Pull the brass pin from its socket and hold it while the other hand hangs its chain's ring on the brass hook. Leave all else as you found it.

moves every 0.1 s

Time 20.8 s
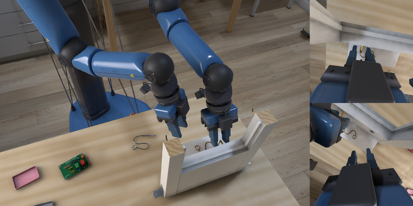C552 R524663352529594482453498412031e442630403 L556675348517593468406505466028e512611439

L500500501500500500500
hold
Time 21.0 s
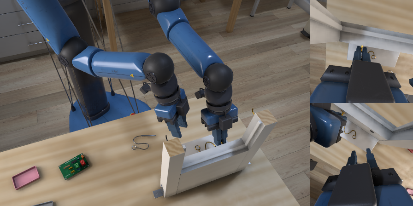C552 R524663352529594483453498412031e442630403 L556675349517593468406506466004e512611439

L500499500
hold
L499500501
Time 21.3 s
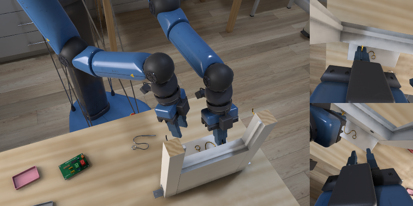C552 R524663352529594482453498412031e442630403 L556675349517593469406506466003e512611439

R501501500 L496500509
R503502501 L493500519
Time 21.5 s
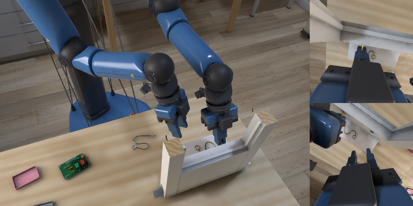C552 R524663352529594483453498412031e442630403 L556675349517593468406506466003e511613440

R504502502500499500500 L491500525
R506503503500498501500 L494500526501501500500
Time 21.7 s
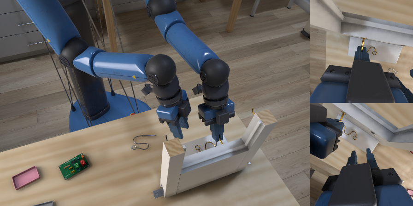C552 R525664352529594483453498412031e443630403 L554675354517593468406506466003e509618446

R515511503501497501500 L507504521501503501500
R525520501502496501500 L520509515500505502500
